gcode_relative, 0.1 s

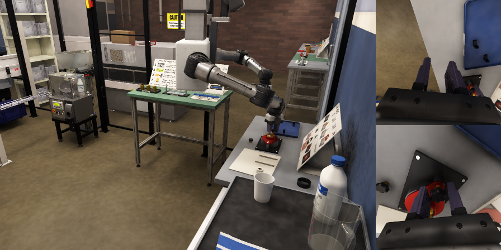R 497 -35 72, 0 0 -100, 91 42 0, 34. L 441 259 179, 0 -1 -100, 82 -58 1, 30. Camera 276 -1651 746, -17 91 -39, 98 19 1

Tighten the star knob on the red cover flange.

T1 G91 G1 X-0.1 Y0.5 Z0.3 A0.0 B0.0 C12.8 S34.2
